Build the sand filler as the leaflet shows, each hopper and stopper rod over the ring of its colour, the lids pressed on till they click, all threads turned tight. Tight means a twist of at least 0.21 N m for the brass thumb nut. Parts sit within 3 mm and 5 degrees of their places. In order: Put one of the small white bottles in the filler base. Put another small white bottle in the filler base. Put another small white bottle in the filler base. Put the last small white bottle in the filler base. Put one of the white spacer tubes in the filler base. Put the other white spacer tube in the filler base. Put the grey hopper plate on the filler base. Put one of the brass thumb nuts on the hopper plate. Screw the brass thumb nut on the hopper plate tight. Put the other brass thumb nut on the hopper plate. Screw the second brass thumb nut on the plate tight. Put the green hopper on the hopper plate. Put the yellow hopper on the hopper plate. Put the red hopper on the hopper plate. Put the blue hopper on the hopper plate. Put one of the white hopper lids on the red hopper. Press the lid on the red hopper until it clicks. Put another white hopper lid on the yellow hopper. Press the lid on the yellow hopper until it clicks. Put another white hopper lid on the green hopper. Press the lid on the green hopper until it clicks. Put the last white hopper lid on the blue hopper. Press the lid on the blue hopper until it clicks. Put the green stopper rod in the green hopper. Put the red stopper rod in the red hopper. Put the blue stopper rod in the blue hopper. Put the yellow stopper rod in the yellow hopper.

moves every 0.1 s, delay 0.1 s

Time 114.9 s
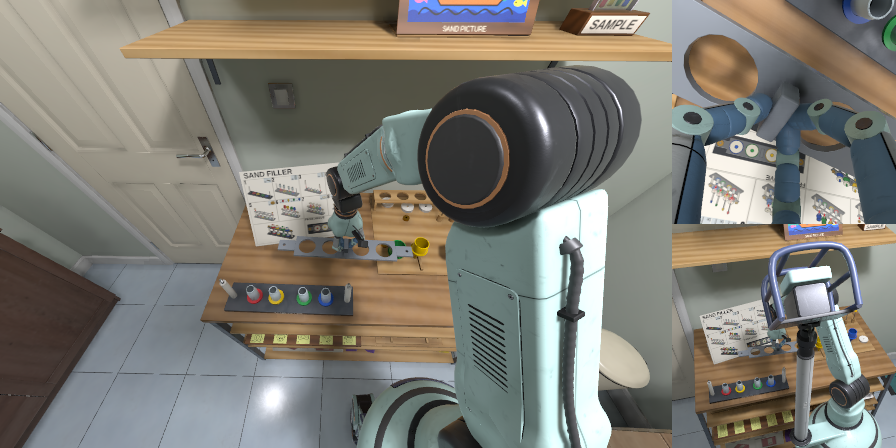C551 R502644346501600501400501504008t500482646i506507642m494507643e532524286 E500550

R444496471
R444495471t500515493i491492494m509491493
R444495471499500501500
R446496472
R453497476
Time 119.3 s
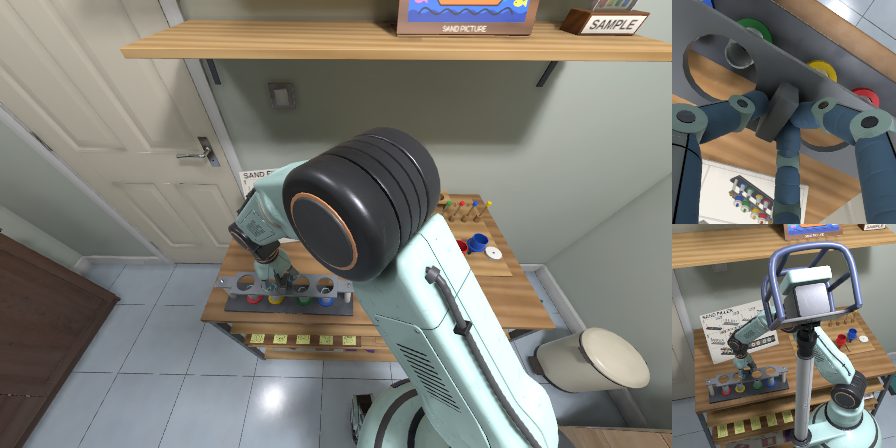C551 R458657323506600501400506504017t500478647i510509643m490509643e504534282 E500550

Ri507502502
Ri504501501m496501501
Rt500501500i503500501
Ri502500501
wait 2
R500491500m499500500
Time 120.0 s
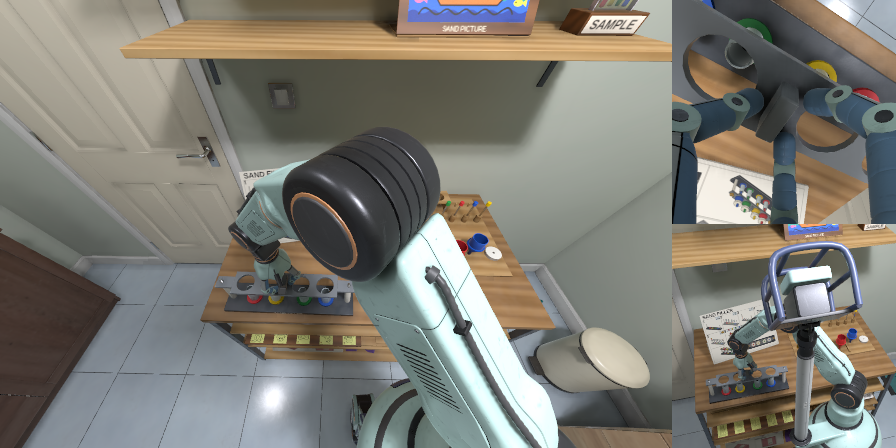C551 R458657323506600501400506504033t500475647i521512646m479513646e504534282 E500550

R501481500
R503476501
R508477504499499500500t500496500i504502500m496502500
R517487511
R527500517i503502500
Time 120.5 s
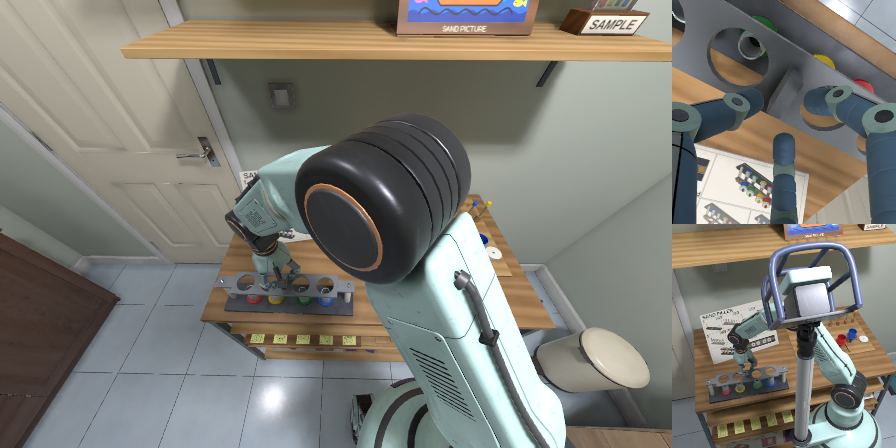C551 R460648324505600501400505503035t500474647i522513647m478513646e508530280 E500550

R537508524499500499500
R545513528499499499500
R550515530
R551514531499499499500
R551515531
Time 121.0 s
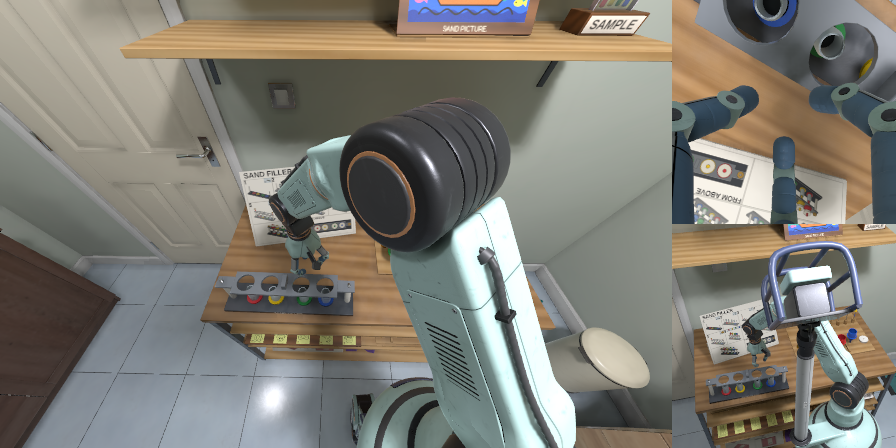C551 R481652337506600499400506502042t500471647i525514647m475515646e517530287 E500550

R550515531
R550515530500499499500
R552515531499499499500
R551515532499499499500
R550514532
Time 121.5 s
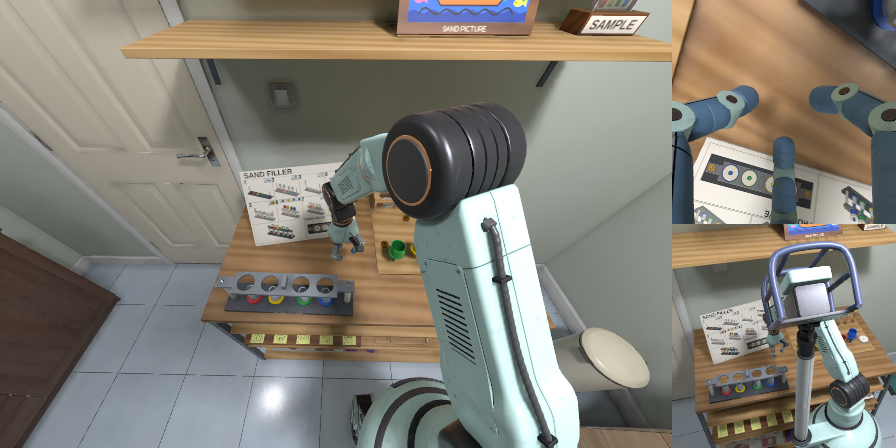C551 R508660353507600497400507500042t500471647i525514647m475515646e528535299 E500550

R551514531500499499500
R550515530500499498500
R549515530500499498500
R547515529
R537519523500500499500
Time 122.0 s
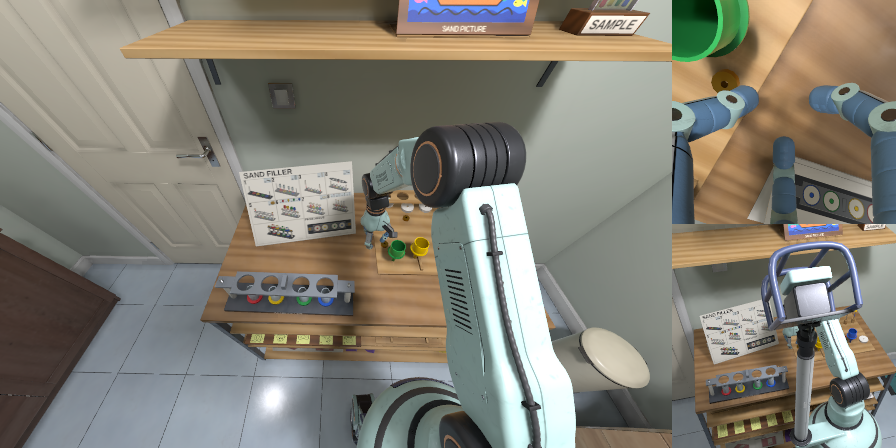C551 R536668370508600495400508499042t500471647i525515647m475515646e541546310 E500550

R526523516
R513524509500499500500
R505521503
R500512500
hold
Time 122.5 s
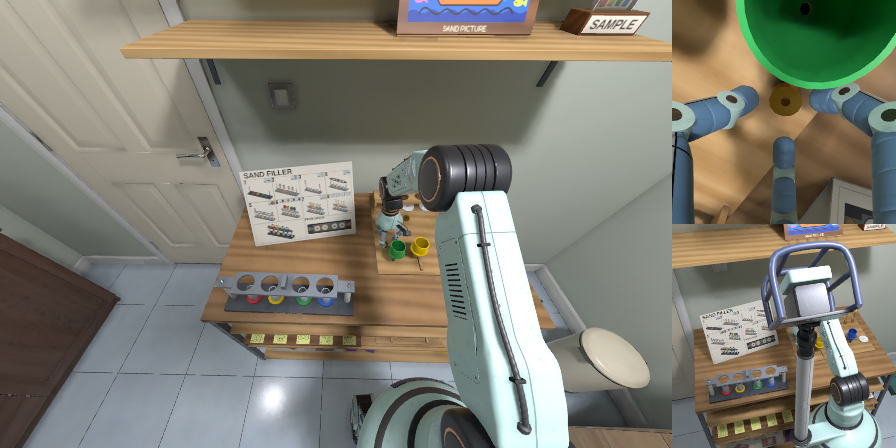C551 R548679378509599494400508498042t500471647i525515647m475515646e547557318 E500550

hold
hold
R499507502
R498514503500501499500
R498517502
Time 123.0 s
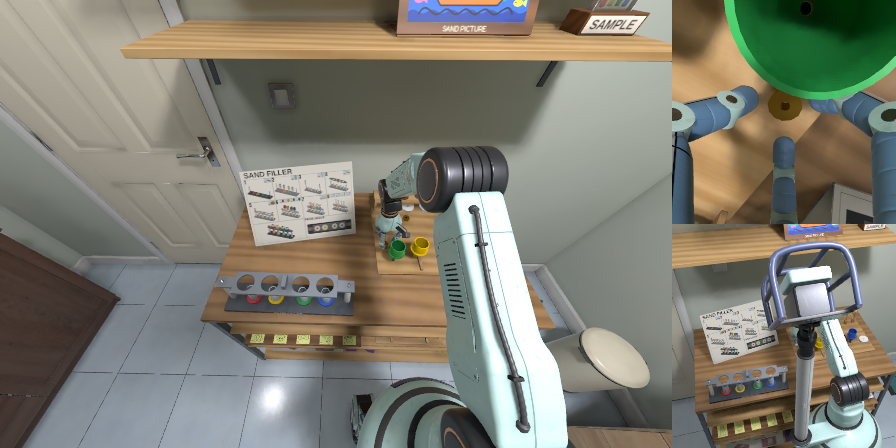C551 R548681378509599495400509498042t500471647i525515647m475515646e547558318 E500550

R499513501
R500508500
hold
hold
Rt500506500i495497500m505497500
Rt500512500i490494500m510494500
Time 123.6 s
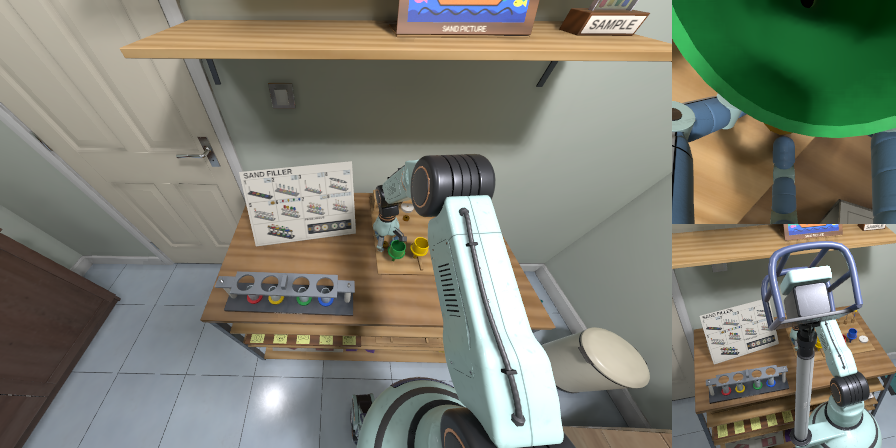C551 R548687378510599495400510499042t500471647i525515647m475515646e546562320 E500550

Rt500512500i490494500m510494500
Rt500503499i497498499m503498499
Rt500503497i494497496m505497497
Rt500504497i494496496
Rt500507498i493495497m507496497
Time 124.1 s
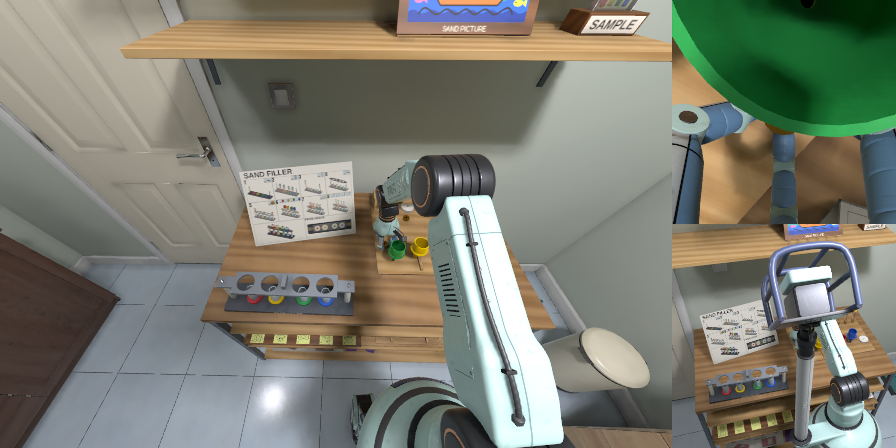C551 R548687378510599495400510499026t500479646i518511647m482510646e546562320 E500550

hold
hold
hold
hold
R498494499500498500500
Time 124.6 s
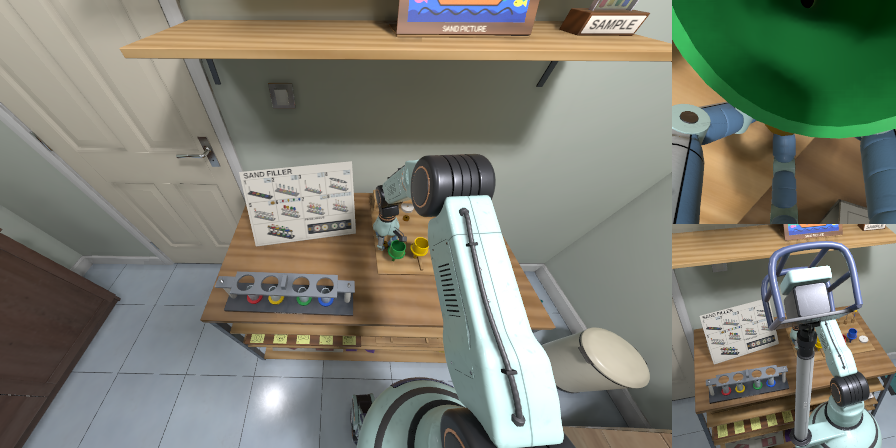C551 R548687378510599495400510499025t500480647i518511646m482510646e546562320 E500550

R492487497500496500500
R479485491500490501500
R466487486500484501500
R452485481500477501500
R445484478500473501500
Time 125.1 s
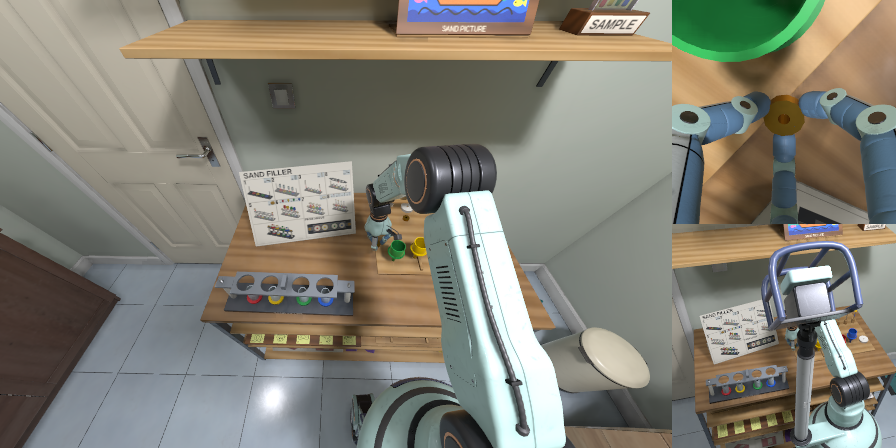C551 R536681374509600497403509479025t500480647i518511646m482510646e541556317 E500550

R441483477500472502500
R441482476500472502500
R440482476500471502500m504495498
R441483477499471501500
R441482477499471501500
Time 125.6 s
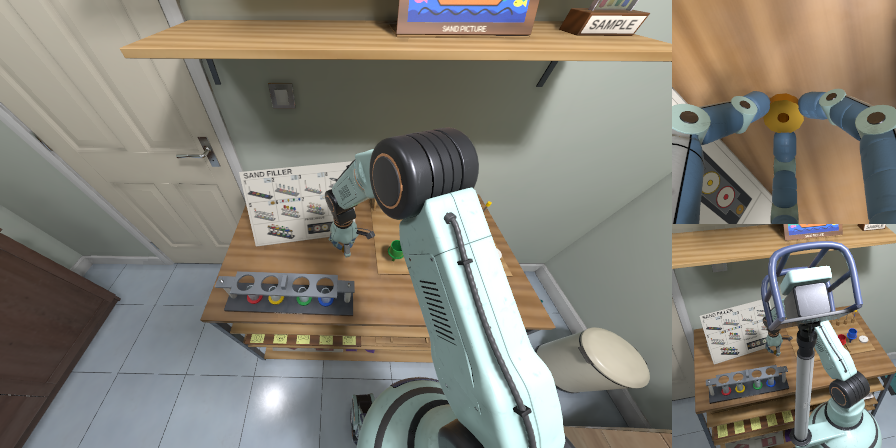C551 R504671361507600502427507432024t500480647i517510646m483511646e525546306 E500550

R441482477499472502500
R440482477499471502500
R441483477498471502500
R440482476498471502500i495494498
R441482477499472501500
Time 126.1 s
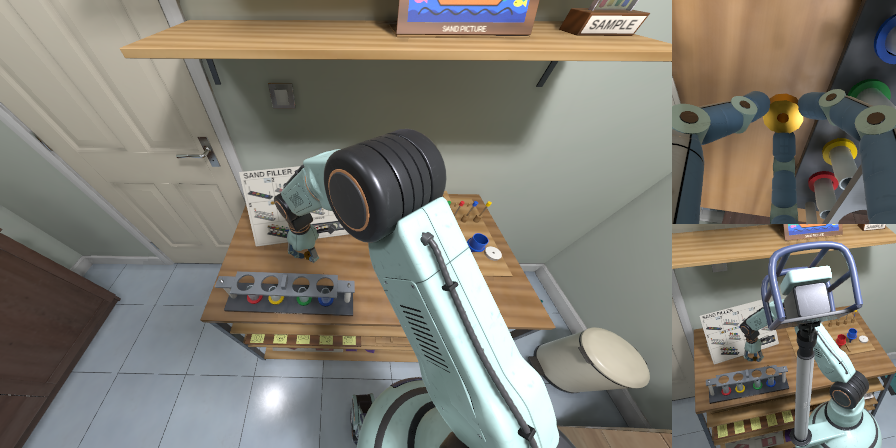C551 R471662349504600503473504404024t500480647i517510646m483510646e511541296 E500550

R442483478499472501500
R441483477498472501500
R440482477498471501500
R441482477498471501500
R442483477498471501500
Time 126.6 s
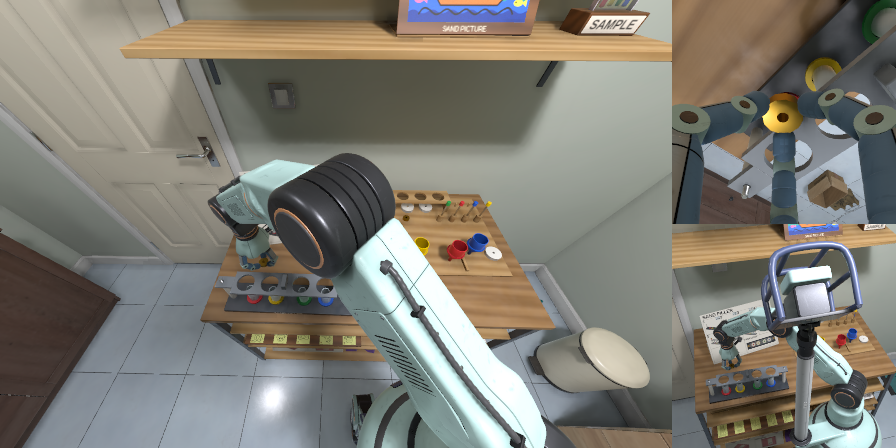C551 R439652336502600502527502404024t500480647i517510647m483510646e498544288 E500550

R442483478498472501500
R449485481499476501500
R460490484499480501500
R475500490499487501500
R487508496500494501500
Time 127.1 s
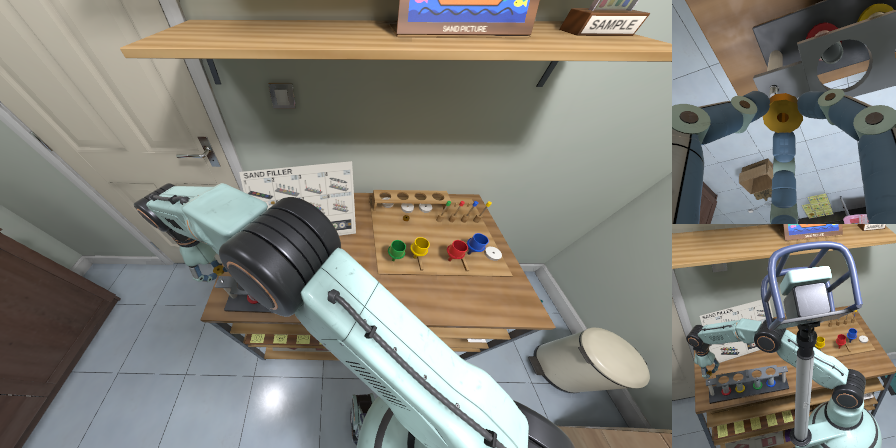C551 R412645326501600500567500426024t500480647i517510647m483510646e483557282 E500550

R495507499
Rt500507497i496495497m503495498
hold
R501500500
hold
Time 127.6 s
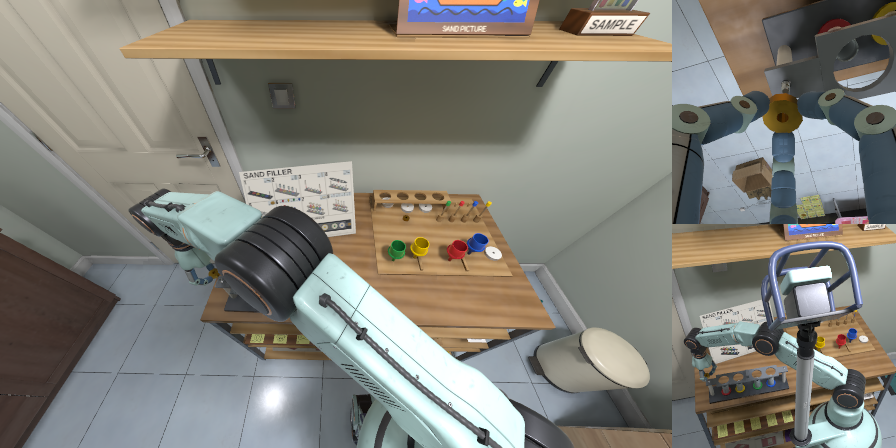C551 R410647325500600500568500427024t500480647i517510646m482510646e482558282 E500550

hold
R501500500501500503500
R503500499502500505500
R503499498502500504500
hold
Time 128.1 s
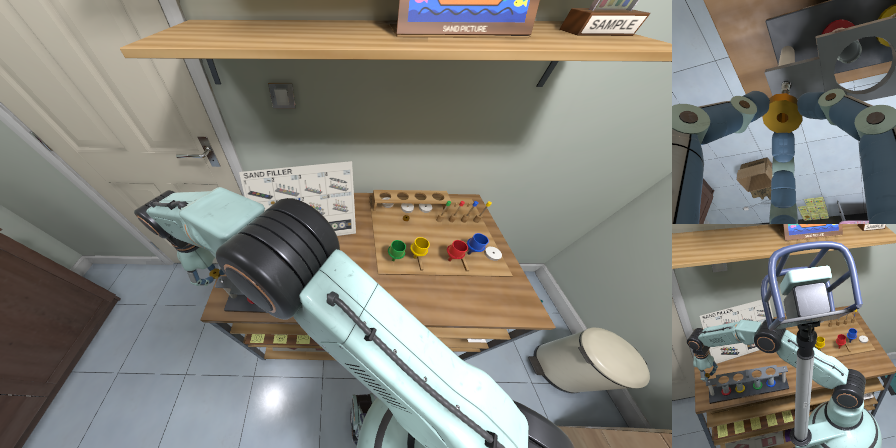C551 R411647325495600502568505427024t500480647i517510646m482510646e484555281 E500550

hold
hold
R499506501500500499500
R499512501499500498500
R499514500i497494498m503496499
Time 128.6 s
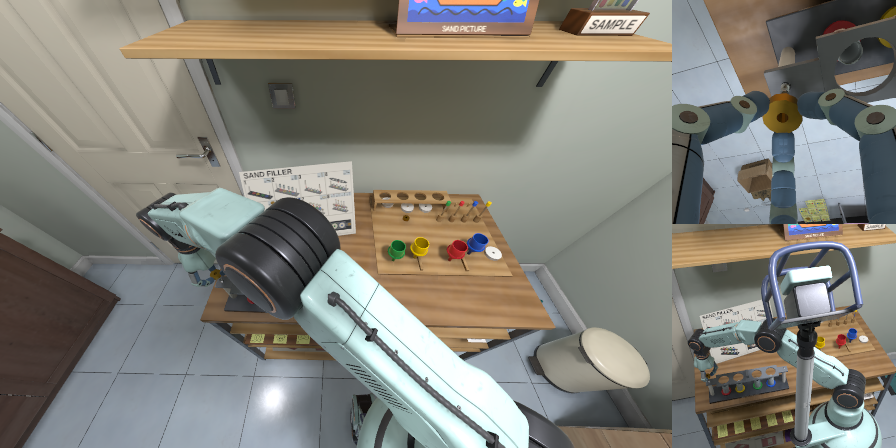C551 R411649325496600502568505427024t500480647i517510646m482510646e484554281 E500550

R500514500499500499500t500506497i498495499m503497499
R500510500i498496499m502497499
R500507500t500505498
R500506500
R500506500
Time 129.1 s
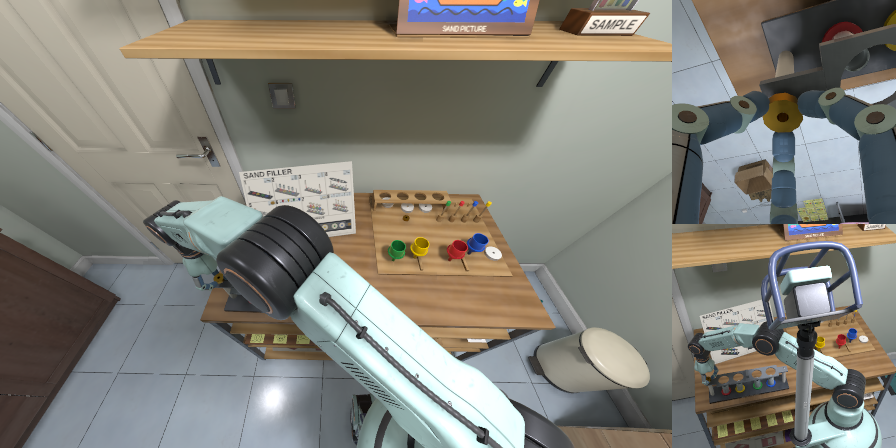C551 R411655325497600501568503427025t500479647i518510647m482510646e482558282 E500550

R500504500
Rt500507497
hold
hold
R500501500499525500500t500505498
R500501500499549500500
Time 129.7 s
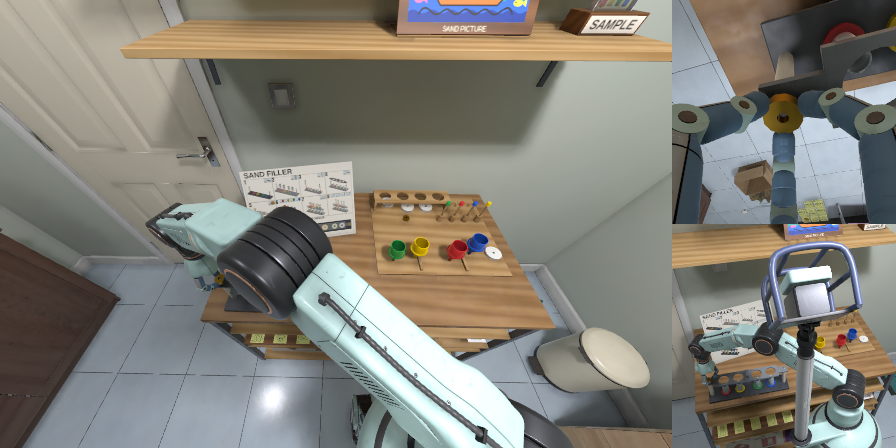C551 R411656325497600501565503424025t500480647i518510647m482510646e482559282 E500550

R500501501499558500500
R500500501498559501500t500506497i496496498m503495498
R500500501498559501500t500508497m504495498
R500501500498560500500i495496498m504494498
R500501500499559500500t500507498
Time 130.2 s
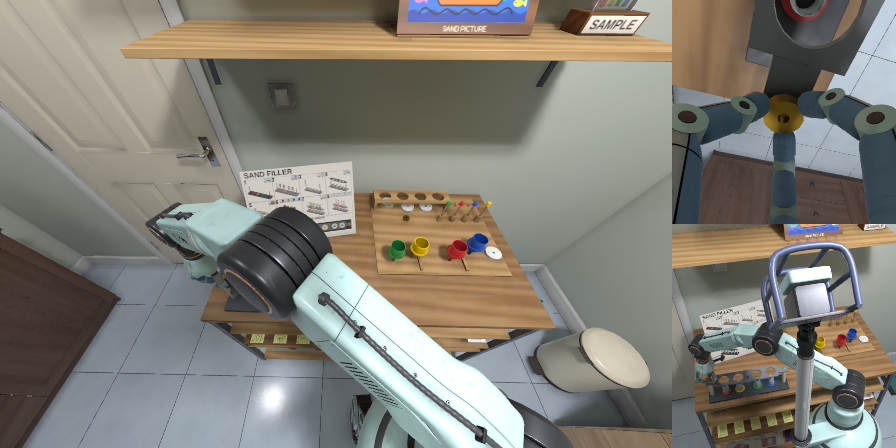C551 R411656325497600501462500407024t500480646i517510646m482511646e481559283 E500550

R500501500499558501500
R500500500498558501500
R500501501498559501500
R500501501498559500500
R500501500498559500500
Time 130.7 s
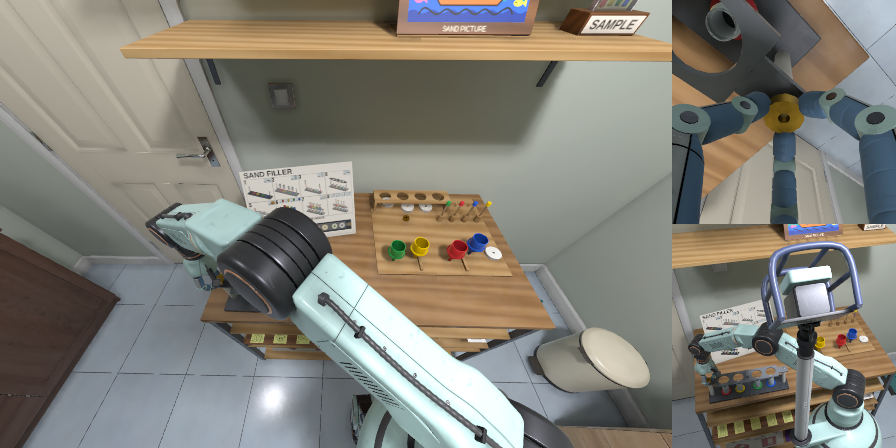C551 R411656325497600501400497491024t500480647i518510647m482511646e481559283 E500550

R500501500499560501500
R501501500499559501500
R500501500498560501500
R500501500498558501500
R500501500498559500500
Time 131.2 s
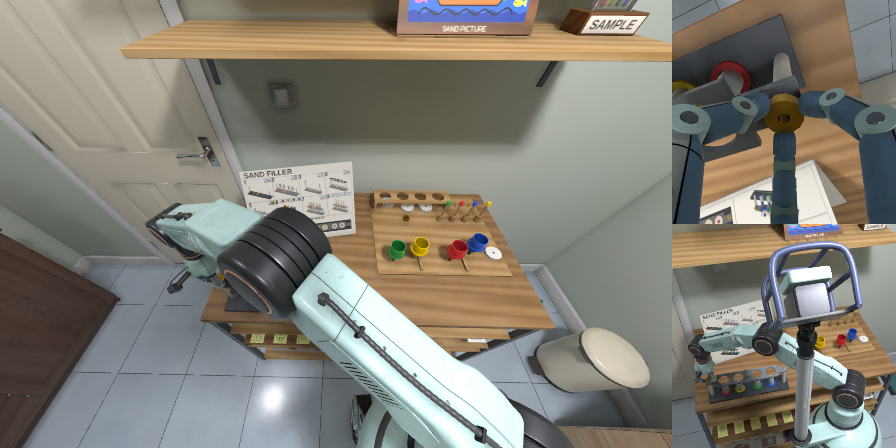C551 R411656325497600501448498585024t500480647i518510647m483511646e481559283 E500550

R500501500498560500500
R500501500499558501500
R500501500499560501500
R500501500499560501500
R500501500498558501500
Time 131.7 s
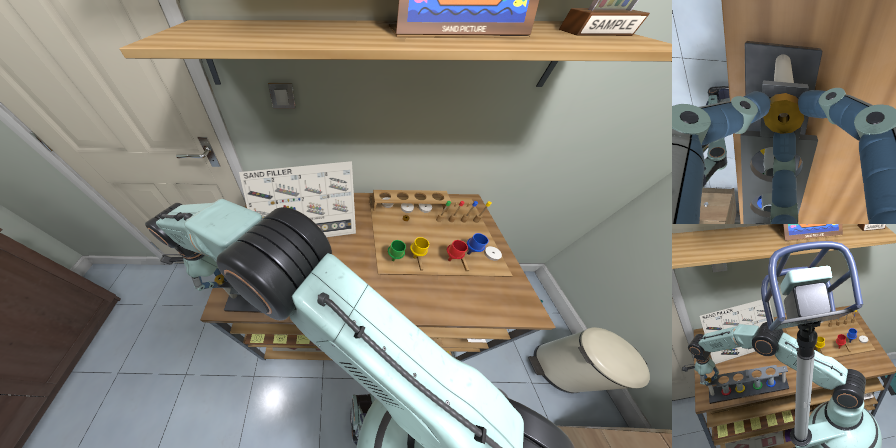C551 R411656325497600501554500584024t500480647i518510647m483510646e481560283 E500550

R500501500498558501500
R500501500498560500500
R500501500499558500500
R500501500499555500500t500505498i496497498m502496499
R500501500499535500500t500502499i499499499m501499499
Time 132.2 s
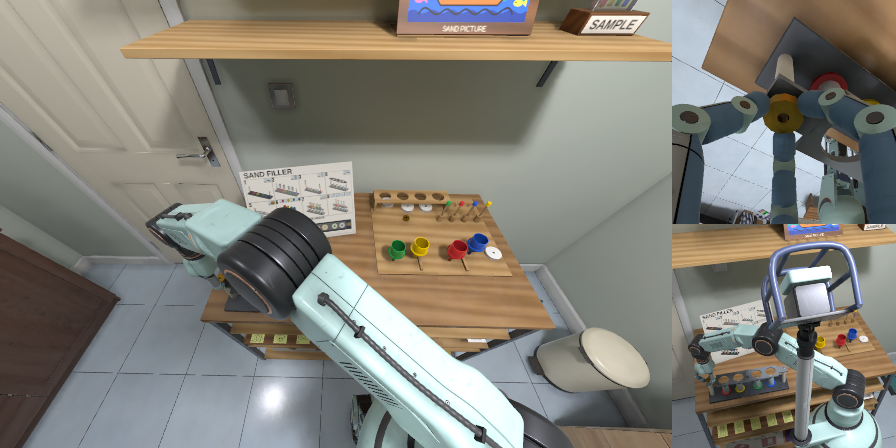C551 R411656325498600501598503481024t500480647i518510647m483510646e481560283 E500550

R500501500500512500500t500499500i501501500m499501500
Rt500497500i503502500m497502500
R500501500500500500500t500495500i505503500m495502500
Rt500494499i505503500m495503500
Rt500496499i503502500m497501500
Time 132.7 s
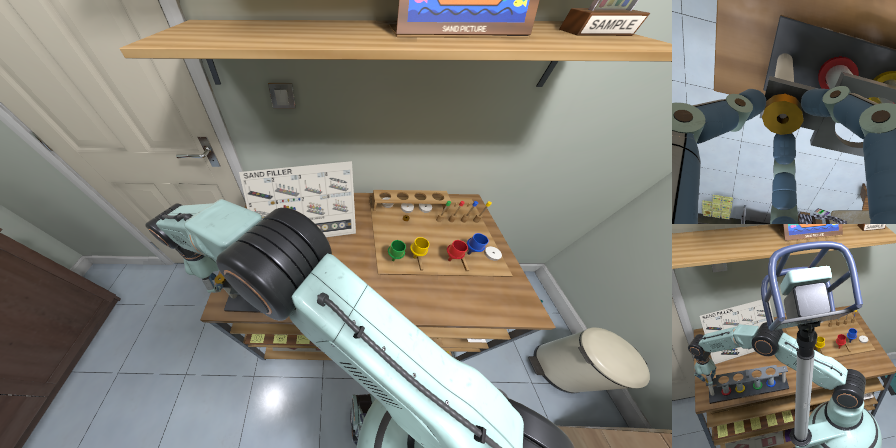C551 R411657325498600501596503470032t500476647i521512647m479512646e481560283 E500550

R499499500t500499500
R499499500500496500500
R500500500501475500500
R500500500501453500500
R500500500501442500500
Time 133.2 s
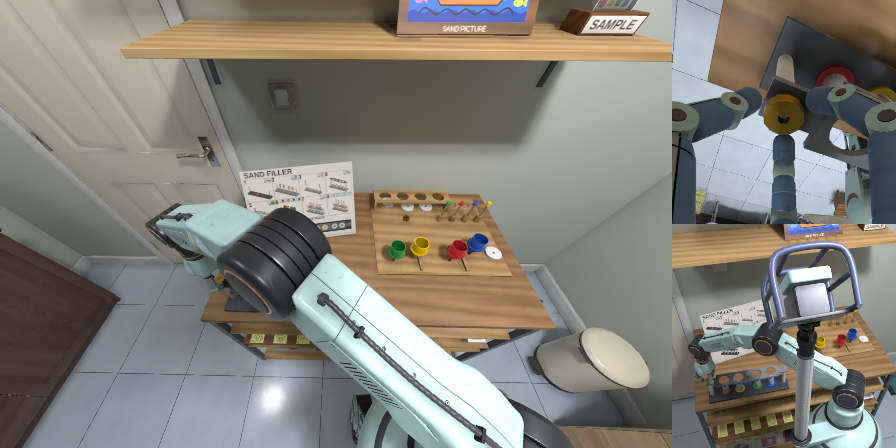C551 R411657325497600501600503496037t500473647i523513647m477513646e481560283 E500550

R500500500502441499500
R500500500502441499500
R500500500501440499500
R500500500501442500500
R500500500501440500500
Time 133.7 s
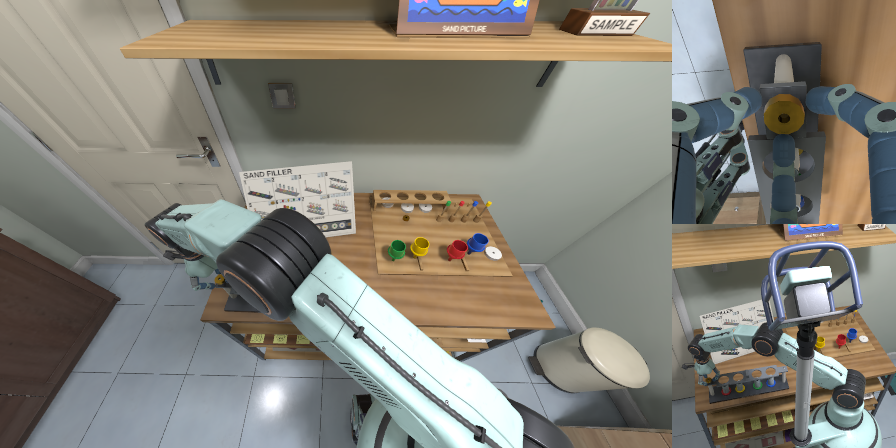C551 R411657325497600501539500592037t500474647i523513647m477513646e481560283 E500550

R500500500502440499500
R500500500502441499500
R500500500501441499500
R500500500501441500500
R500500500501440500500
